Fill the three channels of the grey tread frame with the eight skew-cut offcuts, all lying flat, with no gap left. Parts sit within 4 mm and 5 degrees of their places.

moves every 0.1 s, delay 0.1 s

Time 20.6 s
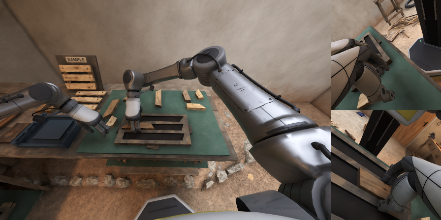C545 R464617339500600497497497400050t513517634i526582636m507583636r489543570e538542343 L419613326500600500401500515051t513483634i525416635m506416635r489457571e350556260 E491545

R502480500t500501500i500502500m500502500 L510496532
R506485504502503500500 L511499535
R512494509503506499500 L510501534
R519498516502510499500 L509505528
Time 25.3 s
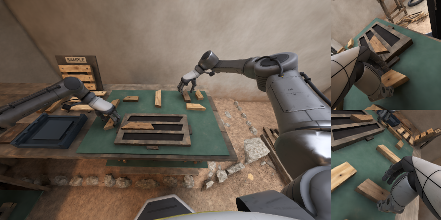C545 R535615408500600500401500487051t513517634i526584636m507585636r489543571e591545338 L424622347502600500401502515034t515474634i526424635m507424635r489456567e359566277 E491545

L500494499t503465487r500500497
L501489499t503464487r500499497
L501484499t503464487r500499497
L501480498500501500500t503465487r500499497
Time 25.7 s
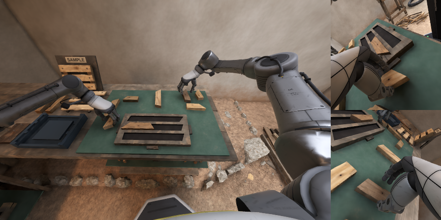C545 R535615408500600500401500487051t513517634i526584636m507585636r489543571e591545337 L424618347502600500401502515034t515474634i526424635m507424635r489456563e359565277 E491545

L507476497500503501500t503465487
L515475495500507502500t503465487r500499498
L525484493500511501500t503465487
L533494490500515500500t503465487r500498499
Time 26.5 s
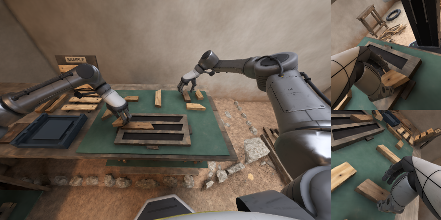C545 R535614408500600500401500487051t513517634i526584636m507585636r489543571e591544337 L449609340500600500415500553034t515474634i526424635m507424635r489453560e370563293 E491545

L553499484500525500500t503465487
L552499484500525500500t503465487
L552499484500524500500t503465487e546502533
L552499484500524499500t503465487
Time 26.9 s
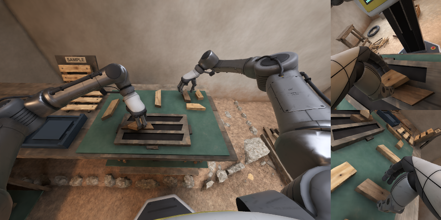C545 R535614407500600500401500487051t513517634i526584636m507585636r489543571e591544337 L471609334499600500440499580034t515474634i526424635m507424635r489453560e388566307 E491545

L551499485500524499500t503465487
L551499485500524499500t503465487
L551499484500523500500t503465487
L551499484500523500500t503465487
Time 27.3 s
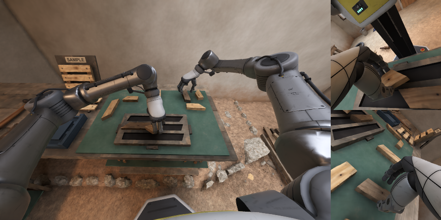C545 R535614407500600500401500487051t513517634i526584636m507585636r489543571e591544337 L493609328500600500471500596034t515474634i526424635m507424635r489453560e411566318 E491545

L544499486500521500500t503465487e556496514
L536499488501517500500t503465487e545487510
L526501490504513499500t503465487e531482507
L518504492506509499500t503465487e520487504
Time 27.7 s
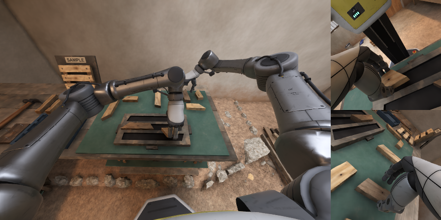C545 R534615407500600500401500487051t513517634i526584636m507585636r489543571e591544337 L509610323499600502497498600034t515474634i526424635m507424635r489453560e430562323 E491545

L509509494508505499500t503465487e511496502
L502512497509501499500t503465487
L499508498506500499500t503465487
Lt503465487
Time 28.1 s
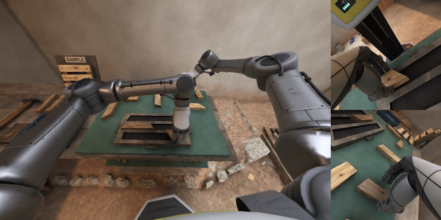C545 R534614407500600500401500487051t513517634i526584636m507585636r489543571e591544337 L511613322500599512502488599034t515474634i526424635m507424635r489453560e431560324 E491545

Lt503465487
Lt503465487
Lt502465487
Lt502465487
L498500499t502465487
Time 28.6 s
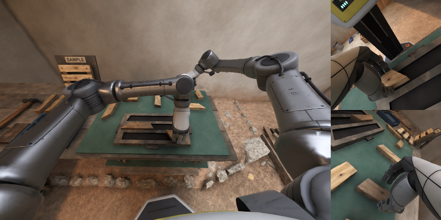C545 R534614408500600500401500487051t513517634i526584636m507585636r489543571e591544337 L511613322501599512502488599034t515474634i526424635m507424635r489453560e431561324 E491545

Lt502465487
Lt502465487
Lt502465487
Lt502465487
Lt502465487
Lt502465487
L499501500t502465487
L499503501500499499500t502465487
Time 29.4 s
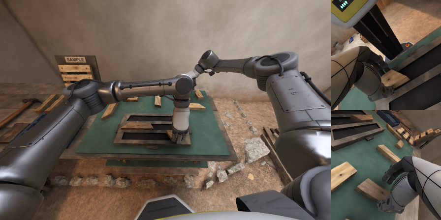C545 R534614408500600500401500487051t513517634i526584636m507585636r489543571e591544337 L511614323501599512502488599034t515474634i526424635m507424635r489453560e431561324 E491545

L499505500t502465487
R499503498t501504500i500496500m500496500 L500504498t502465487
R499510498500500501500t501505500i500494500m500494500 L501501496t502465487
R499515498t501505500 L501500497498501500500t502465487
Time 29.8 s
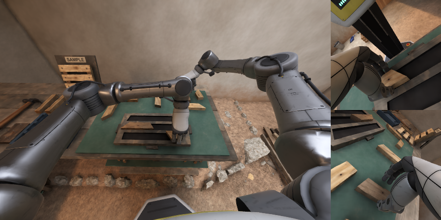C545 R534616407500600500401499487045t514520634i526581636m507582636r489543571e591546338 L512615322501599512501488599034t515474634i526424635m507424635r489453560e431562323 E491545

R499514498500501501500t501504500i500494500m500494500 L501501500495501500500t502465487
R499509498t501504500i500494500m500494500 L500503501492500500500t501482495i499509498m500509497
R499504499500500500500i500494500m500494500 L499503501490500500500t500499500i499500500m500501500
Rt500506499i499496499m500497499 L499503501492500500500t500501500i500499500m500499500
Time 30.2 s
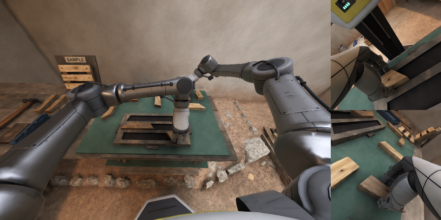C545 R534621407499600500401498488037t514522634i526575636m507576636r489543571e590549338 L512617323501600501501499600035t514475634i526424635m507424635r489453560e433565323 E491545

Rt502520495i498491497m499492496r500501498 L499503501
Rt503533489i498485495m499486494r500500497 Lt500499500i500499500m500499500
Rt504537487i498482494m499484493r500500497 L499500499t500500499i500499500m500499500
Rt504536488i498481495m500482494r500500497 Lt499504500i500495500m500495500
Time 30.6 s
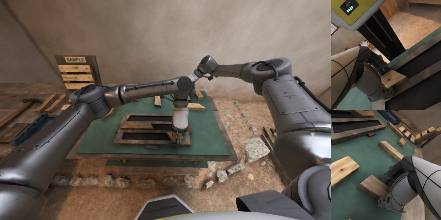C545 R534621407499600499401499487034t514525634i526575635m507575635r489543568e590549338 L512618323501600498501502600039t514477634i526422635m507422635r489453560e433566323 E491545

Rt503535488r500500497 Lt499506500i500494500m500493500r500502505
Rt503535488r500500497 Lt499504500i500496500m500496500r500503507
Rt503536487i497481494r500501497 Li500499500m499500500r500503507
R500498498t503536487r500501497 L499499499t500499500i500501500m500502500r500501506
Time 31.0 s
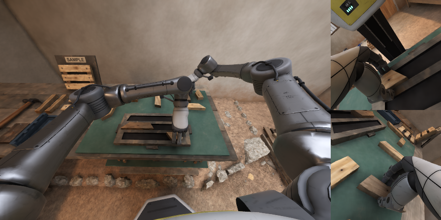C545 R534621407499600499401499487034t514525634i526574635m508575635r489544565e590549338 L512618323501600498501502600049t513481634i526417635m507416635r489456567e433566323 E491545

R500490498t503536487r500501497 L499497499
R499481498500499500500t503536487 L499493499r500500503
R496474496500495499500t503536487r500501498 L499485498
R492472494501489498500t503536487 L498480499500499500500t500502500i500498500m500498500
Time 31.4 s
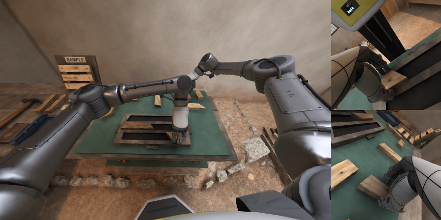C545 R534615407499600499401499485034t514525634i526574635m508575635r489545561e590545338 L511615323501600498501502600047t513481634i526418635m507418635r489456571e433564323 E491545

R488478491501482499500t503536487r500502499 L493485502501497501500
R485486489500476500500t503536487 L486494506502494501500m500498500
R481494486499469500500t503536487 L478499511501490501500
R478497484500464499500t503536487 L470499515500487500500e469498496
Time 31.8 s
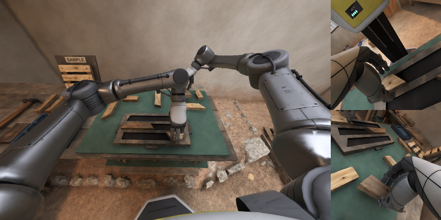C545 R528609403499600500412500453034t514525634i526574635m508575635r489547560e580544341 L506611326500600500493500600050t513482634i526416635m507416636r489456571e427562323 E491545

R476499482500462499500t503536487 L462499519500484500500e461498493
R477498481500461499500t503536487 L456499521500481500500e456499490
R477499481499461499500t503536487 L453499523500480500500e455500487
R477499482499461499500t503536487 L453499524500480500500e457500485
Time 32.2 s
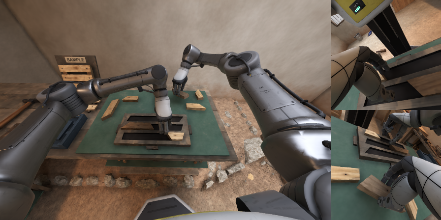C545 R519609396500600500451500413034t514525634i526574635m508575635r489547560e562546344 L489611335500600500467500594050t513482634i526416635m507416636r489456571e409561319 E491545

R477499481500461500500t503536487 L453500524500480500500e460499484
R477499481500461499500t503536487 L453500524500479500500
R478498481500461499500t503536487 L454499523501479501500
R477499480500460499500t503536487m498482493 L454499523501480501500
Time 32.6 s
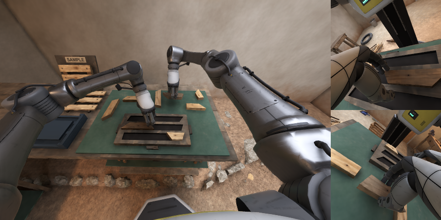C545 R510609390500600500505500400034t514525634i526574635m508575635r489547560e547544344 L470611345500600500440500580050t513482634i526416635m507416636r489456571e393561311 E491545

R478499480499460499500t503536487 L453499524500480500500
R479499482499461499500t503536487 L454499524500480500500
R479499482500462500500t503536487e473482494 L454499524500479500500e479495484
R479499482500462500500t503536487m500483493 L455499524501479501500
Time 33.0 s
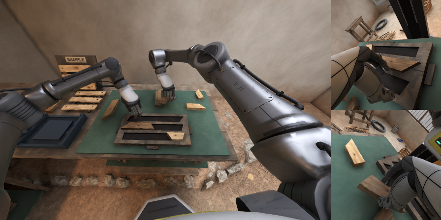C545 R501609383500600500559500419034t514525634i525575635m506575635r489547560e538537342 L450612356501600499419501559050t513482634i526416635m507416636r489456571e382560303 E491545

R480498482500461500500t503536487 L454498524501480501500
R479499482500461500500t503536487 L454499523501480500500
R479499483500462500500t503536487 L455499524501479500500
R479499483500462500500t503536487 L456500523500480501500
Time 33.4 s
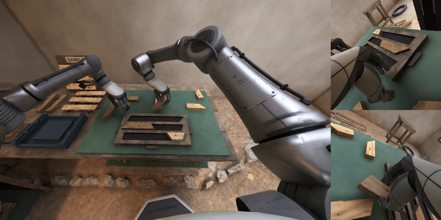C545 R492609376500600500593500464034t514525634i526575635m507575635r489547560e531527339 L430612366501600500405501532050t513482634i526416635m507416636r489456571e375559298 E491545

R479498483500462500500t503536487 L462499521500483501500e496495496
R480498483500462500500t502536487 L469500517501486501500
R480498483500462500500t502536487e489480490 L477504513501489501500
R480498483500462500500t502536487e490480490 L484509508501492501500
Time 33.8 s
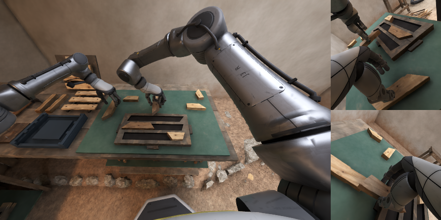C545 R483609369501600500598499520034t514525634i526575635m507575635r489547560e526517335 L416612374500600499401500510050t513482634i526416635m507416636r489456571e373557296 E491545

R479498483500461500500t502536487e493482491 L492507504
R479499483500461501500t502536487e496485493
R480499483500462501500t502536487e498486494 L502499499500500500500
R480499483500462500500t502536487
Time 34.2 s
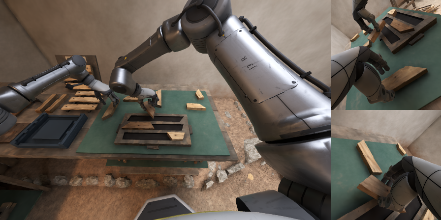C545 R474609362500600500572500570034t514525634i526575635m507575635r489547560e525509331 L414615376500600500400500507050t513482634i526416635m507416636r489456571e373558296 E491545

R479498483500462500500t502536487
R479498484499463500500t502536487
R483498486499467501500t502536487
R486499488499472501500t502536487
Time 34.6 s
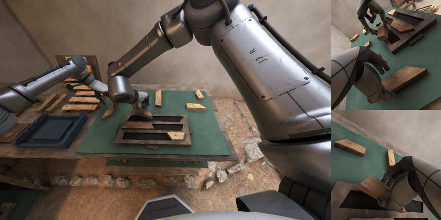C545 R465609356501600500526500597034t514525634i526575635m507575635r489547560e526505330 L414615375500600500400500507050t513482634i526416635m507416636r489456571e373558296 E491545

R490502491497480501500t502536487
R493504495495486502500t502536487 L501498499
R497509498493492502500t502536487
R500513499492498501500t502536487
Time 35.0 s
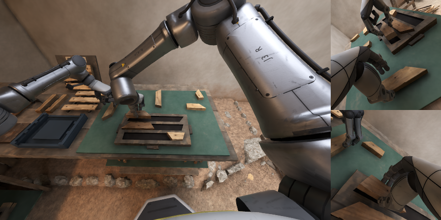C545 R461611353500600493503507600034t514525634i526575635m507575635r489547560e530506332 L414615376500600500400500507050t513482634i526416635m507416636r489456571e373558296 E491545

R502509500495500501500t502536487
Rt502536487
R501499499t501536487
Rt501536487
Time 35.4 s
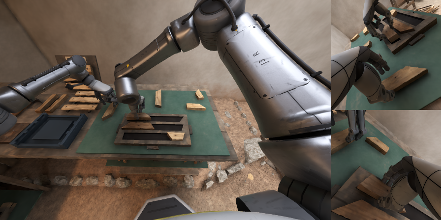C545 R461614353500599489502511599034t514525634i526575635m507575635r489547560e531509333 L414615375500600500400500507050t513482634i526416635m507416636r489456571e373558296 E491545

Rt501536487i498482495
Rt501536487
R502499500t501536487 L502499499
R503499500t501536487 L504499499
Rt501536487
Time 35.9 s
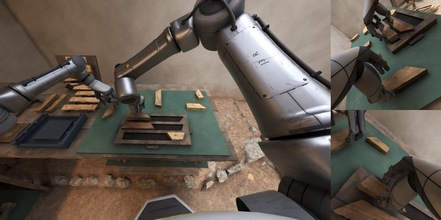C545 R461614353499599489503511599034t514525634i526575636m507575635r489547560e531509333 L414615375500600500400500507050t513482634i526416635m507416636r489456571e373558296 E491545

Rt501536487
Rt501536487
Rt501536487
R501500499t501536487
R501504499t501536487
R501505500500501499500t501536487 L501501499t500497500i500503500m500503500
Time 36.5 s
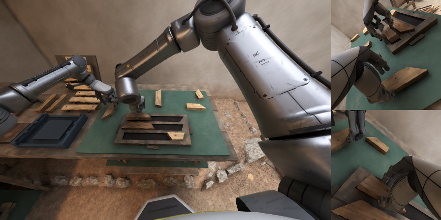C545 R461614354499599489503511599034t514525634i526575636m507575635r489547560e531510334 L414615376500600500400500507050t513482634i526416635m507416636r489456571e373558296 E491545

R499503501t501536487 L500508498500499499500t501495500i500505500m500505500
R499501501501500500500t501536487 L500514498i500505500m500505500
R499501499505500500500t501536487e489498496 L500515498t501496500i500505500m500505500
R501502497509500500500t500522494i499489497m499489496 L501510499t501497500i500505500m500505500
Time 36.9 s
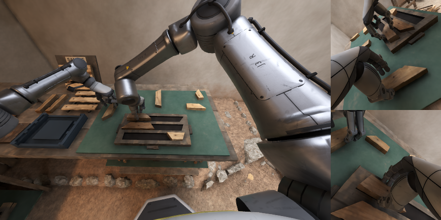C545 R461616354500599490503510599034t514525634i526574636m507575635r489547560e529510333 L414619375501600499400501506041t514478634i526420635m507421635r489456571e373561295 E491545

R501502496510500500500t500504500i500498500m500498500 L502505498t501497500i500505500m500505500
R501503496508500500500t500499500i500501500m500501500 Lt500501500i500502500m500501500
R501503497 Lt501489498i499504499m500505498r500500499
R501503498502500500500i500501500m500501500 Lt502475494i499510498m499511496r500500497
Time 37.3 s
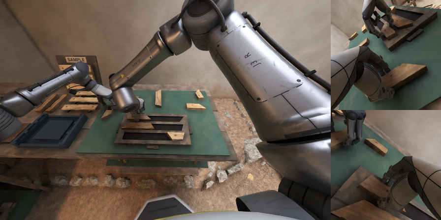C545 R461618354500600502503498600038t514522634i526576636m507576636r489547560e523508331 L414621375501600500400501506038t514478634i526424636m507424636r489456571e373562296 E491545

Rt500500499i500501500m500501500 Lt504463487i498517495m499517493
Rt500497500i500504500m500504500 L501499499t504464488r500500497
Rt499496500i500505500m500505500 Lt504464487i498519494m499518493r500500497
Ri500503500m500503500 Lt503465488i498519495r500500497
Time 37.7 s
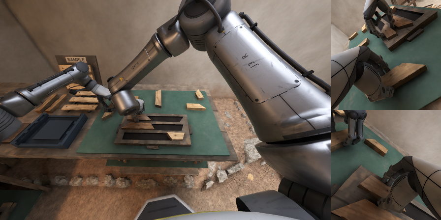C545 R461618353500600503503497600041t514522634i526578636m507579636r489547560e523509330 L414621375501600500400501506034t514475634i526425635m507424635r489456568e373562296 E491545

R501499499t499496500 Lt503465487r500500497
R501497499t499496500m500499500 Lt503465487r500499497
R501491498 Lt503464487r500499497
R501483498t499497500 Lt503465487r500499497
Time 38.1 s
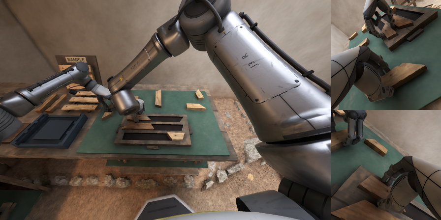C545 R461618353500600503503497600045t513519634i526581636m507581636r489547560e523508330 L414621375501600500400501506034t514474634i526425635m506424635r489456564e373562296 E491545

R504480500499501500500 L501496499t503465487
R510487504498503500500t500502500r500498504 L501488499t503465487r500499498
R518495510497506500500t500499500i499504499m500504499r500497507 L503479498501501500500t503465487
R525499513498509500500r500497507 L509473494501505501500t503465487r500498499
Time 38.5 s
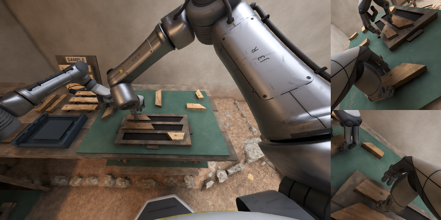C545 R463612355500600501506499600047t513518634i526581636m507580636r489545562e528505331 L414619375501600500400501506034t514474634i526425635m506424635r489455561e373561295 E491545

R533499518499512500500t500499500i500503500r500499506 L515473489500509501500t503465487
R541499521500516500500m500501500r500500504e522500506 L522479483500513501500t503465487
R546499524500518500500r500500503e524502506 L528488478500517500500t503465487
R547499526501518500500e526503506 L535495473500522500500t503465487
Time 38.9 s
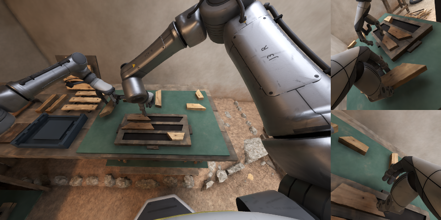C545 R477612363500600500526500597051t513517634i526584636m507584635r489544570e538504333 L421610370500600501402500521034t514474634i526425635m506424635r489453560e372557296 E491545

R548499526500518500500e526504506 L540498470499525500500t503465487
R548499526500518500500 L542499468499526500500t503465487
R548499526500519499500 L543499467499526500500t502465487e515501513
R548499525500519499500 L542499467499526500500t502465487
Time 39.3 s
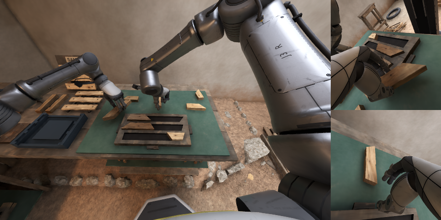C545 R497612374500600499550501586051t513517634i526584636m507584635r489543571e549505335 L437609358500600500416500554034t515474634i526425635m506424635r489453560e376558299 E491545

R547499525501518500500 L542499468499527500500t502465487
R548499526501518500500 L542499468499527500500t502465487
R548499526500518500500 L542499468500526500500t502465487
R547499526500518499500 L542499468500526500500t502465487
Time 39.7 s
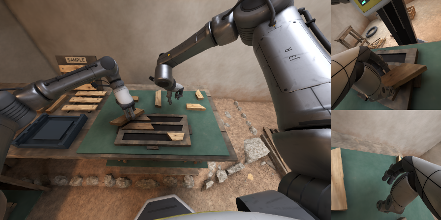C545 R517612386500600500572501570051t513517634i526584636m507584635r489543571e561508336 L454609345499600500443499582034t514474634i526425635m506424635r489453560e385560306 E491545

R547499526501518499500 L541499468499526499500t502465487e531502520
R547499525501519500500 L541499468499526499500t502465487i497519494
R547499525500519500500 L539499469499524500500t502465487
R547499525500518499500 L534499473500521500500t502465487e534495517
